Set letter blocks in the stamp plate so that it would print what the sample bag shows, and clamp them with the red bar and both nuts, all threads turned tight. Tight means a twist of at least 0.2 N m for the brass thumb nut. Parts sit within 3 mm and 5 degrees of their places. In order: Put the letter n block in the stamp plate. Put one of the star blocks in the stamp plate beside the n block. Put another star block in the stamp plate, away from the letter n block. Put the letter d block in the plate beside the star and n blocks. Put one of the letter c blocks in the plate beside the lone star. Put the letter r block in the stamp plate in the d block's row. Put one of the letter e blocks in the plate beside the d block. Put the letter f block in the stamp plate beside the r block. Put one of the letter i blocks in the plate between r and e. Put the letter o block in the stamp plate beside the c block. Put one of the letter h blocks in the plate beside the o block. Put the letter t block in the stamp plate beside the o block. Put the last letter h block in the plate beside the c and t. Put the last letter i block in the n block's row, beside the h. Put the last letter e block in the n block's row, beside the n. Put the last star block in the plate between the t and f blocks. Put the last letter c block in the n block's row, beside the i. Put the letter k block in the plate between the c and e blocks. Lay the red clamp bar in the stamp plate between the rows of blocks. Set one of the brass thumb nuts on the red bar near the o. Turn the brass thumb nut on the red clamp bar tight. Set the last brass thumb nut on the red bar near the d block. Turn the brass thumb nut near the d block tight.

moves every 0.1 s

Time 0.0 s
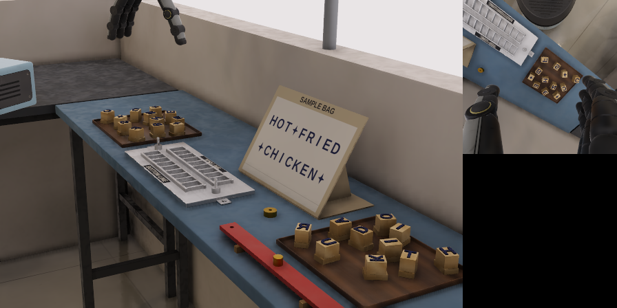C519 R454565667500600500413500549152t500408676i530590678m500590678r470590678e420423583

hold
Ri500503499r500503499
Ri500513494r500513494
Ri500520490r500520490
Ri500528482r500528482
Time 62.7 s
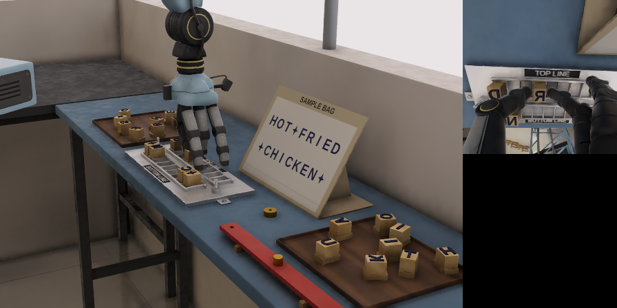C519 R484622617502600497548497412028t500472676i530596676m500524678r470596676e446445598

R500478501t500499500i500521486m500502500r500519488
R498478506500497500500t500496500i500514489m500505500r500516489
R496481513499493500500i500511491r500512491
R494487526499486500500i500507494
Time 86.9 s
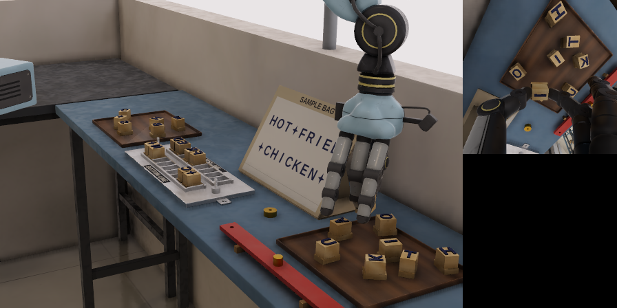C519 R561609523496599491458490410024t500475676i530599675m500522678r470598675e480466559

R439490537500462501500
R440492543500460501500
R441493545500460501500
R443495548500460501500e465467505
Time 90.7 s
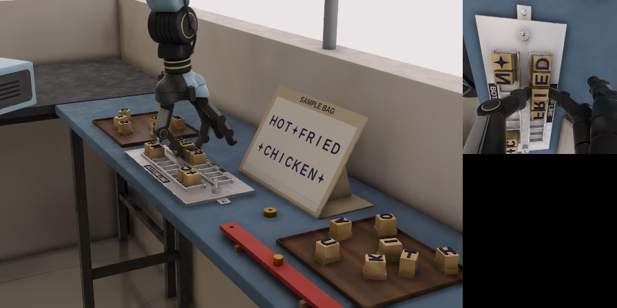C519 R480622622509599505587489548024t500475676i530599675m500522678r470598675e448443593

R500505500
hold
hold
R501502500
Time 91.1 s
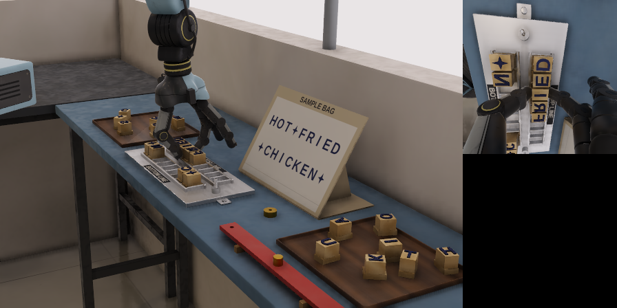C519 R480623622509599505587489548024t500475676i530599675m500522678r470598675e448444593

hold
hold
R500501500t500509497i500499500m500486496r500499500
R500500500t500503499m500495499
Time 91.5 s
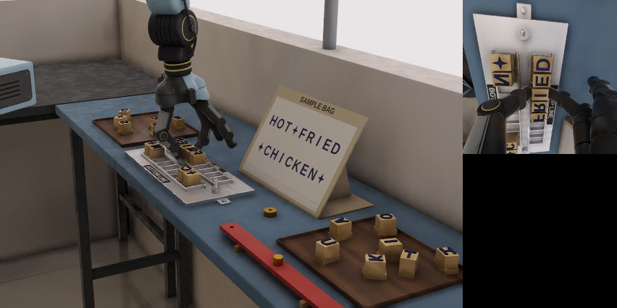C519 R480623622509599505587490548024t500475676i530598675m500522678r470598675e449444593

Rt500499500i500501500m500501500r500501500
Ri500501500r500501500
Rt500499500
Rt500499500m500500499
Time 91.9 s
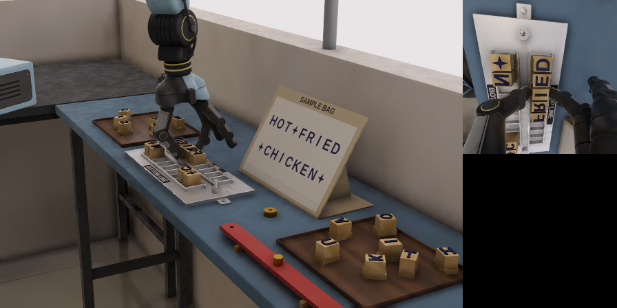C519 R480623622509599505587489548028t500474676i530599675m500525678r470599675e448444593

Rt500496500m500502499
R500499500t500495500m500503500
R500497500t500495500m500503500
R500493500t500497500i500502499r500501499
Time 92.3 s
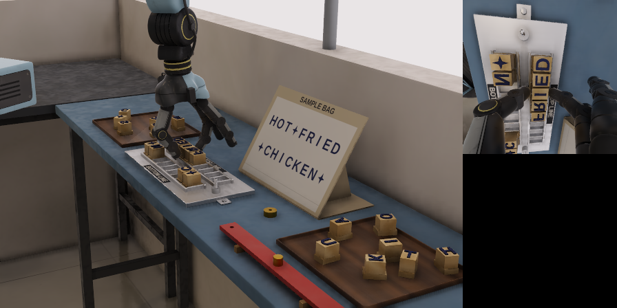C519 R480622622509599505587489548035t500469676i530599675m500527678r470598675e448444593

R500485500t500499500i500513492r500513492
R500478498t500501500i500526482m500499500r500526482
R499474487500503500500t500501500m500498500
R499475473500508500500t500505499i500512491m500492498r500512491e487479470
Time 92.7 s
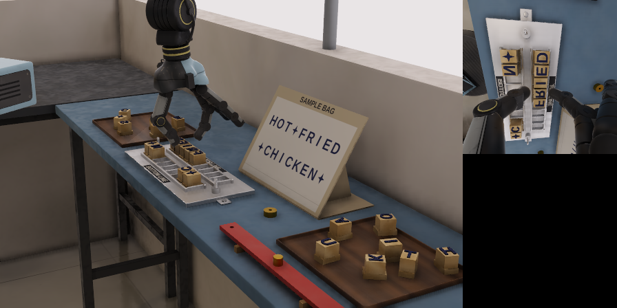C519 R480614619510599505588489547035t500469676i530620662m500527678r470619662e444437587

R505474459500515500500t500502500i500505495m500499500r500505495e488479464
R513473449500522500500t500504500i500501499m500495499r500501499
R523475444500527501500t500500501i500502498m500503501r500503498
R531480442499529501500
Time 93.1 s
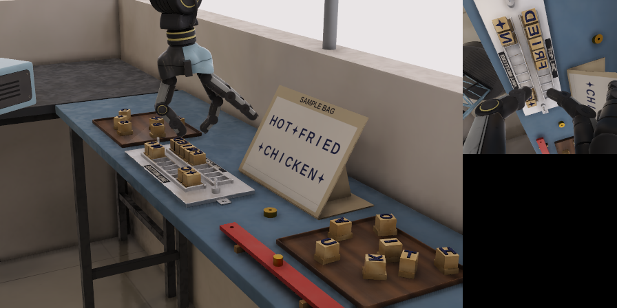C519 R487602596511599502599489513028t500472676i530624657m500524677r470625657e439429570

R538484443499529501500
R541487444499530500500
R545491445499530500500r500501499
R547494447500529500500
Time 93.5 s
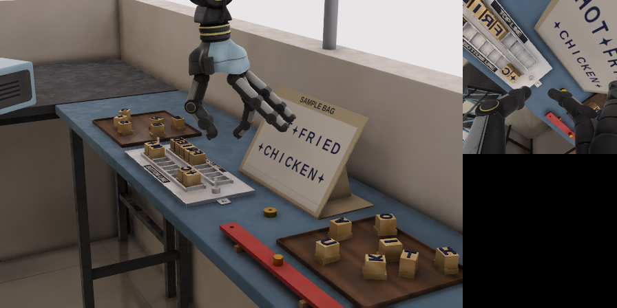C519 R505597572510599497595490469031t500471676i530625657m500526678r470623658e441428560

R550497449499529500500e521511486
R552498450499530499500r500502498
R553501453499530499500
R554504455499529500500
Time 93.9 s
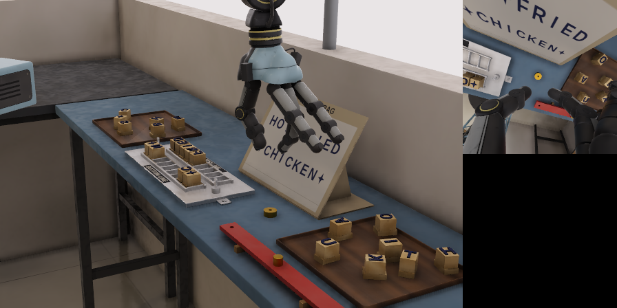C519 R528596551507600493571490431031t500471676i530625657m500526678r470623659e451434554

R557508458499529500500
R559511460499529499500
R560515464499529499500e540539498
R560519469499529499500e541545498
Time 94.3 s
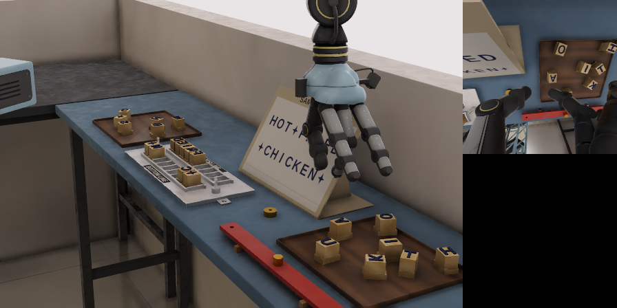C519 R553601534503600490535490407031t500471676i530625657m500526678r470623659e468449553

R556523478499528499500e539548502
R550525488499524498500
R540524497499517498500
R529522502499510499500
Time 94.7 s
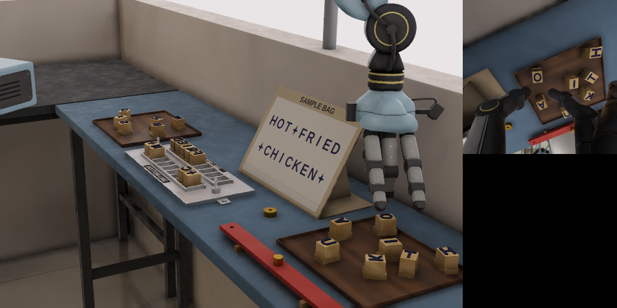C519 R573612529499599489504489401031t500471676i530625657m500526678r470623659e483469554

R515518504500505499500
R504513503
R499506501
R499502501
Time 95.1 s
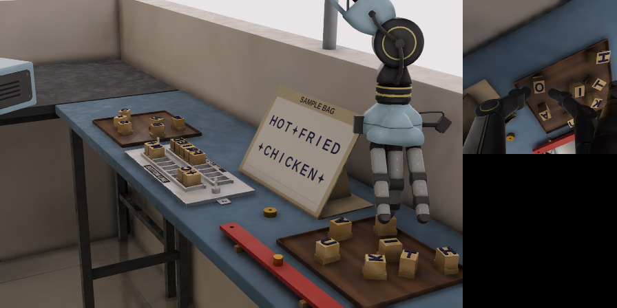C519 R575616530500599489501489401031t500471676i530625657m500526678r470623659e487476555

hold
R500500500
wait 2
R500501500500495500500
R500501499500491500500
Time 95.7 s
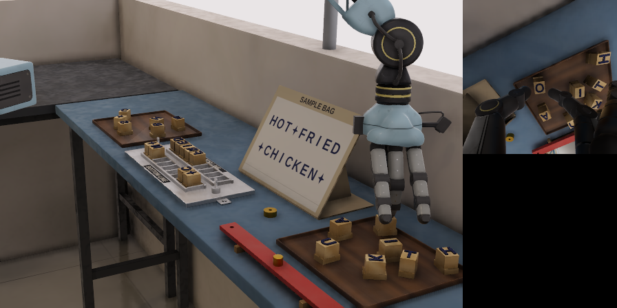C519 R575617530500599489504489401031t500471676i530625657m500526678r470623659e487476554

R500501499500490500500
R499502499500490500500
R499505500
R500508499500498500500
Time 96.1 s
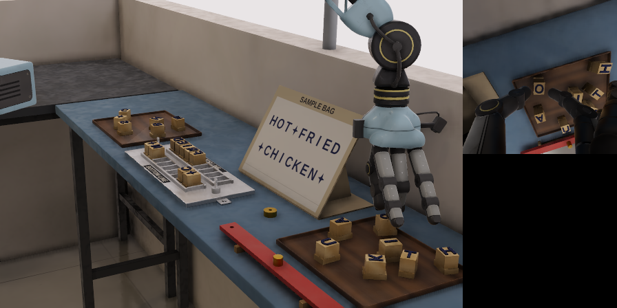C519 R575618530502599489516489402031t500471676i530625657m500526678r470623659e487475553

R500512500
R499515500
R499512500
R500508500t500502500m500499500r500502498
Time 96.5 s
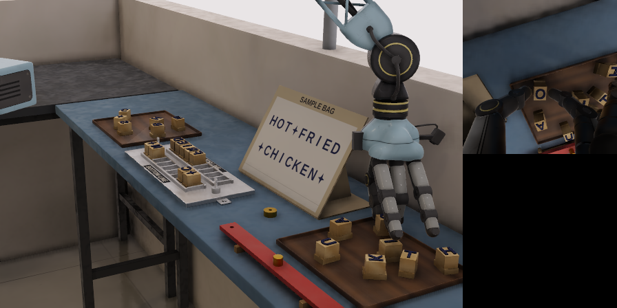C519 R575623530501599489517489402031t500471676i530625657m500526678r470623659e488479553

Rt500506500m500496500
hold
Rt500506500m500496500
Rt500506500m500496500
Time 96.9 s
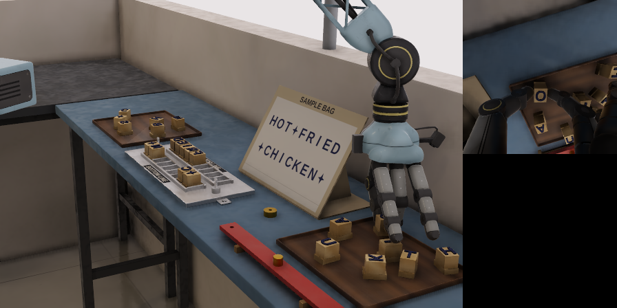C519 R575624530502599489517489402023t500476676i530625657m500523678r470622660e489479553

Rm500495500
Rt500503499i500499501m500495499
Rt500507497i500494505m500488496r500499500
Rt500511495i500493506m500482492r500495504
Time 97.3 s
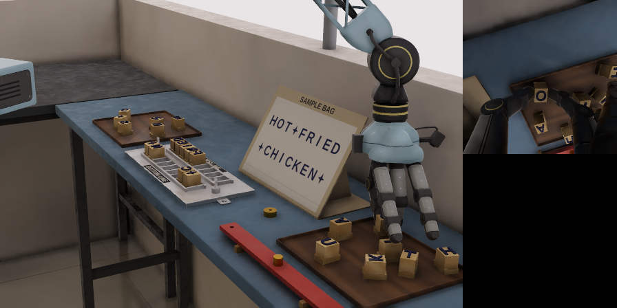C519 R575624530502599489517489402019t500478676i530622659m500521678r470620662e489479553

Rt500512495i500493506m500481492r500492506
Rt500513495i500492506m500480492r500494505
R500499500i500492506m500481493r500496503
R500497500i500492506r500497502
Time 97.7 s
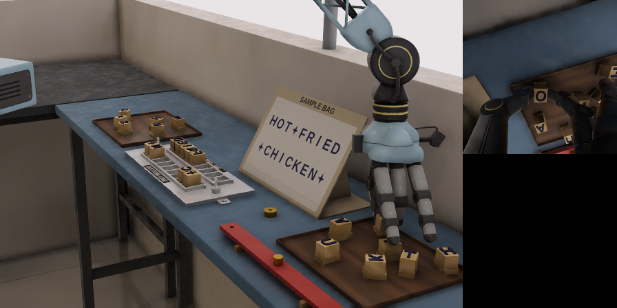C519 R575624530502599489517489402018t500479676i530613667m500520677r470611668e489479553

R500493500i500492505
R499487500i500492505
R499478500r500498501
R497472499i500493504r500497502
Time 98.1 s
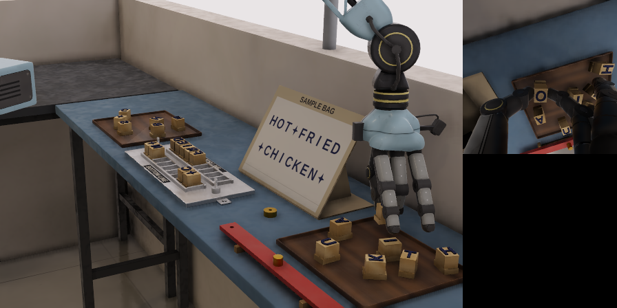C519 R575617530502599489517489402018t500479676i530604672m500520677r470607670e487476553

R486475495500499500500
R471483493r500497502
R455487497500497500500i500497501r500499501e477464497
R445487506500495500500e471459500
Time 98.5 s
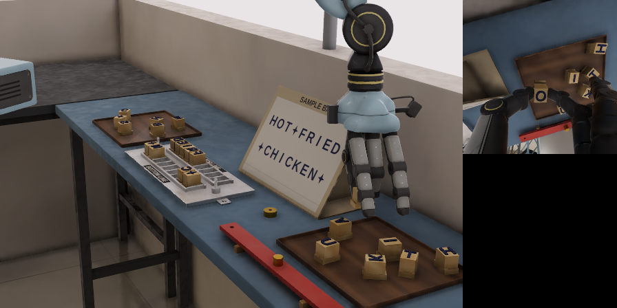C519 R561610528503599490520489403018t500479676i530599675m500520677r470605672e479463552

R439488516500495501500i500498501r500501499e468460507
R438491525500495501500i500496501r500502498e468464513
R440494532500494501500e468468517
R441495536500494501500i500497501r500498501e470472519
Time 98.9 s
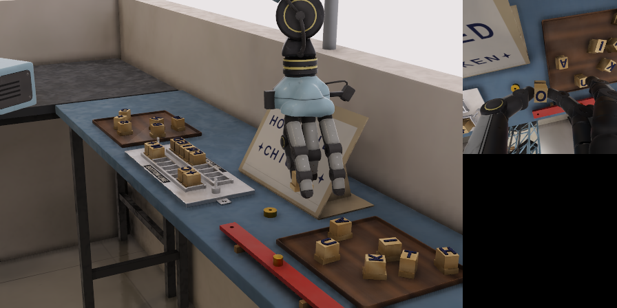C519 R538606537504599490527489404018t500479676i530595676m500520677r470606671e465447557

R444497540500494501500r500494503e471476521
R447498543500494501500e473480523
R450500547500494501500e475484526
R452502550500494501500r500495502e476488528
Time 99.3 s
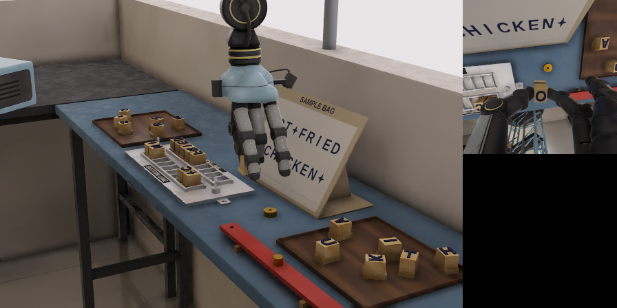C519 R512606558505599490537489408018t500479676i530595676m500520677r470601674e453437567

R456505553500494501500e479493531
R462507554500494501500r500495502e482497532
R472509554500494501500e488502532
R482510550500495501500
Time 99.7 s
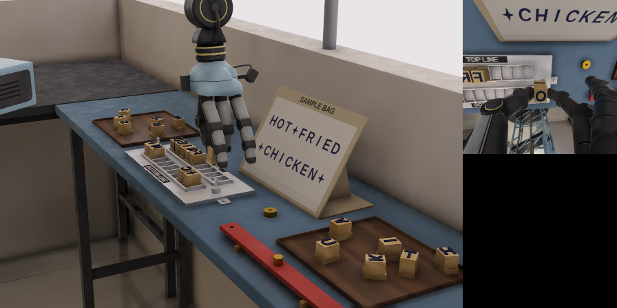C519 R498608578506599490544489411018t500479676i530595676m500520677r470596676e444436581

R492511542500496501500
R500512532
R503515518
R501519505
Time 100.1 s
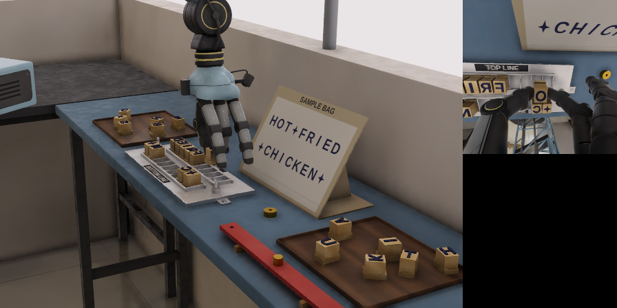C519 R496615592505599490547489413018t500479676i530595676m500520677r470595676e445440591

R500517500
R500511500
R500504500
R500501500
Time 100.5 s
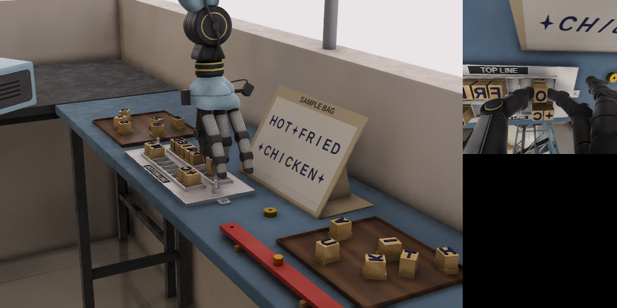C519 R496619592505599490547489412018t500479676i530595676m500520677r470595676e449444592

hold
hold
hold
R499502501500499500500
R498504502
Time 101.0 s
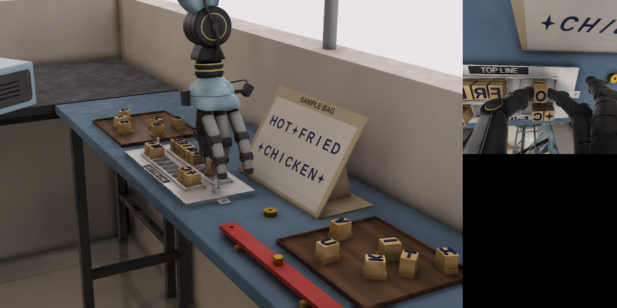C519 R496620593505599490548489413018t500479676i530595676m500520677r470595676e449444592

R499506501
R500506500
R500506500
R500505501
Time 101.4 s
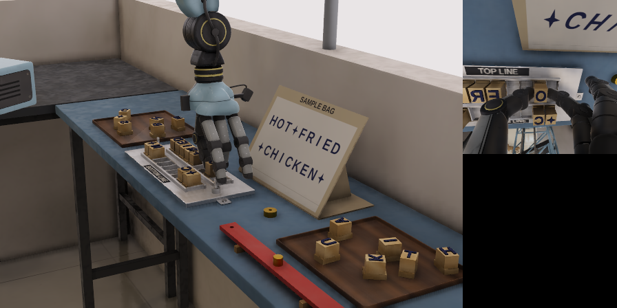C519 R496622593505599490548489413018t500479676i530595676m500520677r470595676e451446593

R500504500
hold
R500501500
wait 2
R500500500t500510497m500486495
Rt500503499m500495499
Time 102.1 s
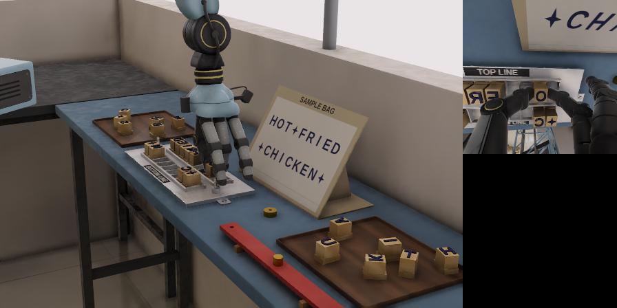C519 R496623593505599490548489413018t500479676i530595676m500521678r470595676e451447594

Rt500499500m500501500
hold
R500500500t500499500
Rt500499500m500500499
R500499500t500497500m500502500
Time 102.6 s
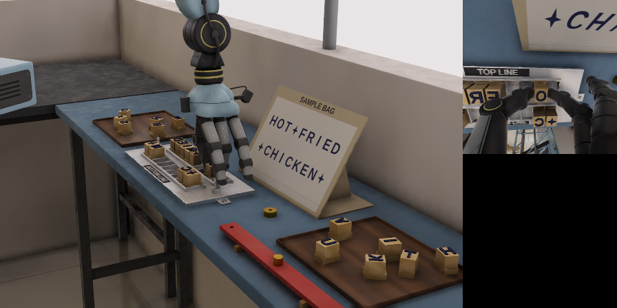C519 R496623593505599490548489413022t500477676i530595676m500523678r470595676e451447594

Rt500496500m500503500
R500496500
R500493500i500510495m500501500r500510495
R500485500i500519489r500519489
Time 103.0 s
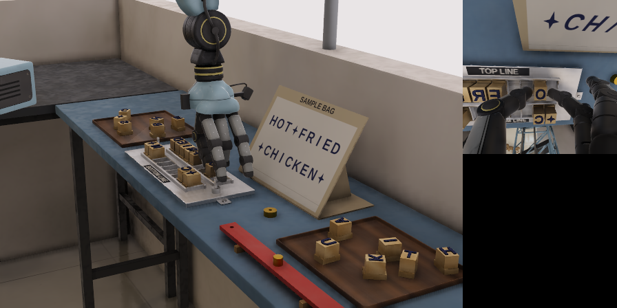C519 R496621593505599490548489413028t500473676i530599674m500525678r470600674e450445593

R502479498t500498500i500520488m500501500r500520488
R511478488t500495500i500519487m500504500r500518487
R522483477i500513490r500512492
R535487465r500508494e514497469
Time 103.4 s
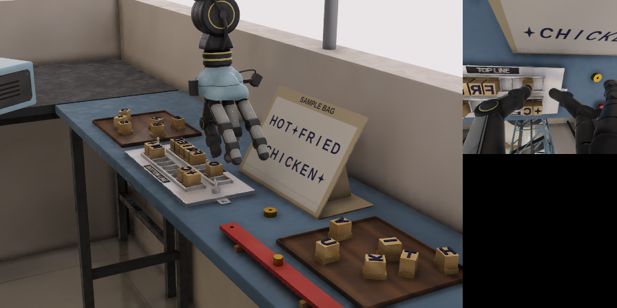C519 R503612586505599490548489413035t500470676i530620660m500528678r470621660e447440588

R543489457i500505496r500505496e520501464
R548490451e522504462
R551492449i500502499
R552495448500501500500r500501499
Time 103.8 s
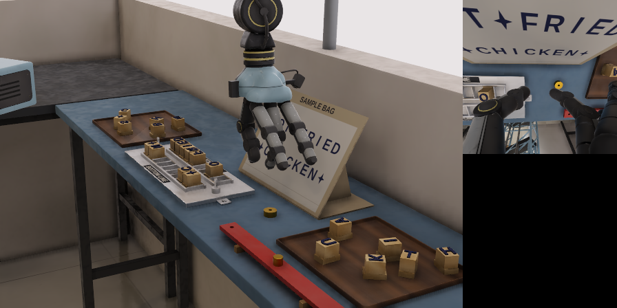C519 R524608565505599490548489413037t500469676i530625657m500529678r470624657e457442572

R552496448501502500500
R551497447501504500500
R551497447501506499500
R552499448501507499500e525523466
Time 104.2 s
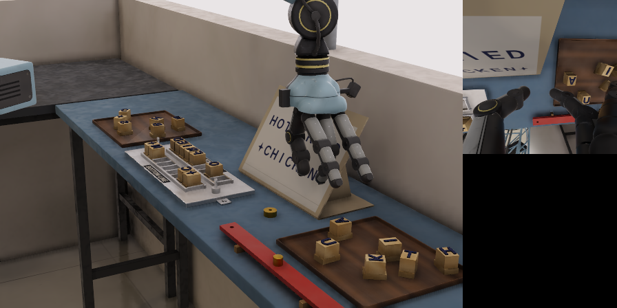C519 R547607543504600492542491410037t500469676i530625657m500529678r470624657e468449558

R552500448501507500500
R552501447502507500500
R552502448502507500500
R551503448501508500500
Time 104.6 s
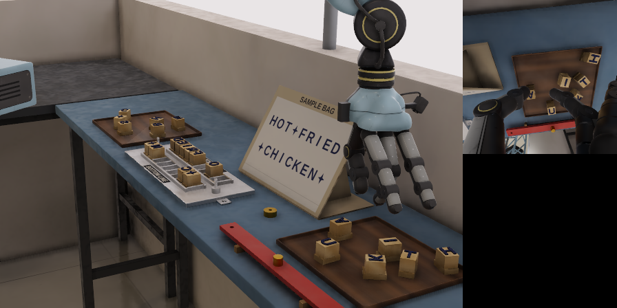C519 R566607523501600494533494406037t500469676i530625657m500529678r470624657e479463543

R551505449501508499500
R547508453501507499500e522544468
R541509457501506499500
R533511466501504499500
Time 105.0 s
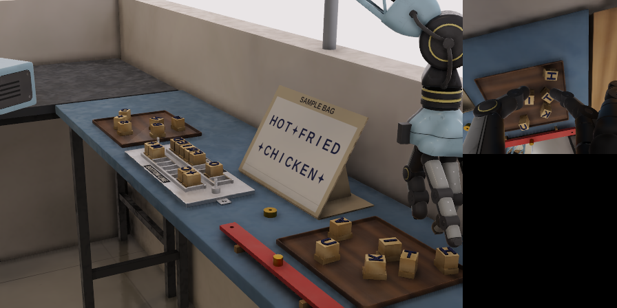C519 R587610503500600496523496403037t500469676i530625657m500529678r470624657e490483530

R524513477501503499500
R513513488
R504511496
R500506501
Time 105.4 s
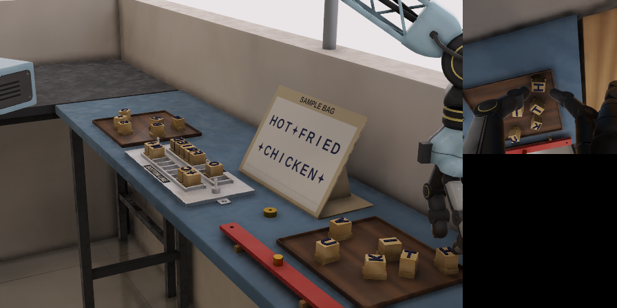C519 R593616496500600497521497402037t500469676i530625657m500529678r470624657e494495525

R499502501
hold
hold
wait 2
R500504501
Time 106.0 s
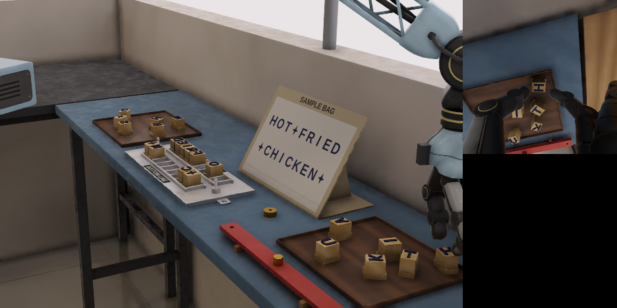C519 R593616496501600496521496402037t500469676i530625657m500529678r470624657e494494526

R499509502
R499515502
R500517500
R500514500
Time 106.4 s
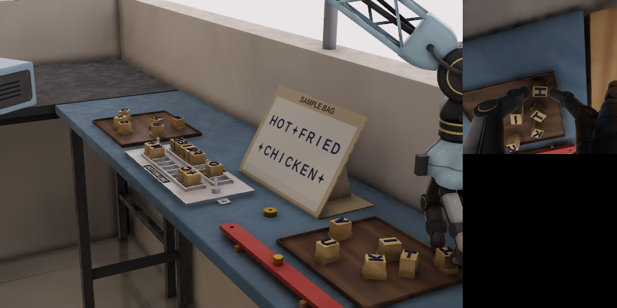C519 R593622497500600496521496402037t500469676i530625657m500529678r470624657e495498526

R500508500t500502500m500499500
Rt500505500m500495500
R499500500m500492500
Rt500505500m500496500
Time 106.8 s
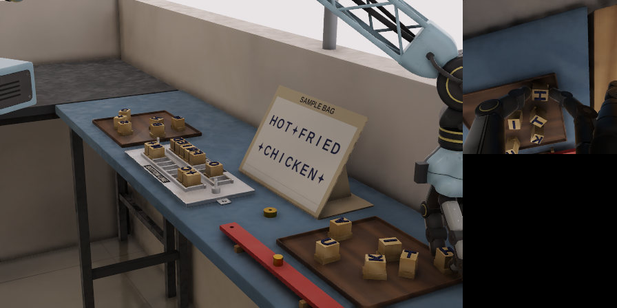C519 R593624497501600496521496402030t500472676i530625657m500526678r470624657e495499526

Rt500505500m500495500
Rt500502499m500497499
Rt500506498i500497502m500489497r500495504
Rt500511496i500493506m500482494r500493506
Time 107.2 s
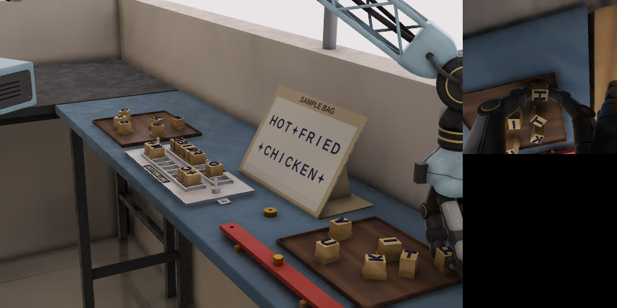C519 R593624497501600496521496402026t500474676i530623659m500523678r470622659e495499526

Rt500512496i500493506m500481493r500492506
R500499500t500513496i500492506m500481493r500492506
R500497500i500492506r500492506
R500492500i500492506r500492505
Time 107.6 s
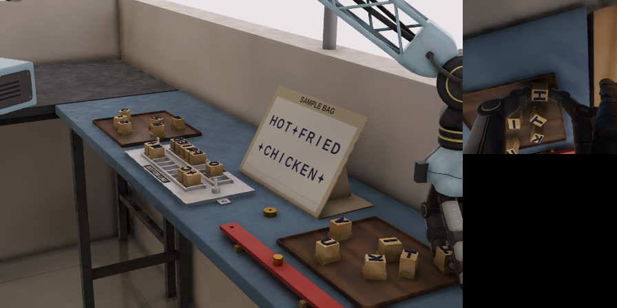C519 R593623497501600496521496402024t500475676i530613666m500522678r470613666e495499526

R500486501i500492505r500492505
R500478501i500492505r500492505
R498471501i500493504r500492505
R491469508500502500500i500493504r500492504
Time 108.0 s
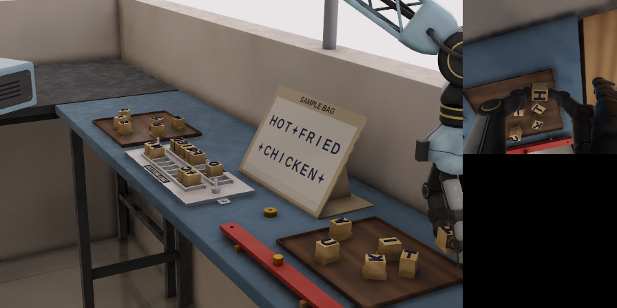C519 R593613497501600496520496402024t500475676i530605672m500522678r470603672e493493526

R483469517500505500500i500493503r500492504
R472472529500510500500i500494503r500493504
R461475537500515500500
R453481545499519501500i500496502r500497502
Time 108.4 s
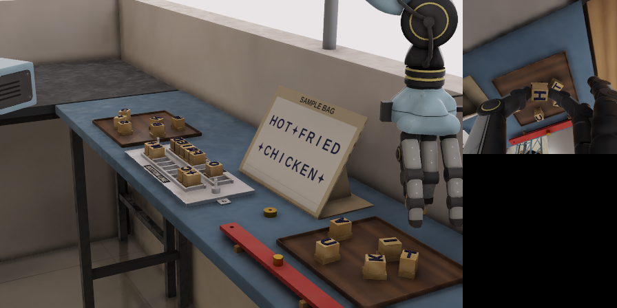C519 R582603508501600497506496400024t500475676i530598675m500522678r470596676e486473536

R450486549500520501500e474456537
R449491550500520501500e473461536
R448494549500521501500e473466537
R448498551500521502500e474471538
